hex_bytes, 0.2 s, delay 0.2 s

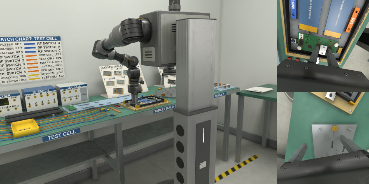R 251 318 1747, 0 100 0, -94 0 33, 110. L -40 398 1491, 0 100 0, 56 0 -83, 27. Base. Camera 434, -1 21 98, 100 4 0

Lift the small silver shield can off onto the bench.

800800800800800800000800800800800800800FF3800800800
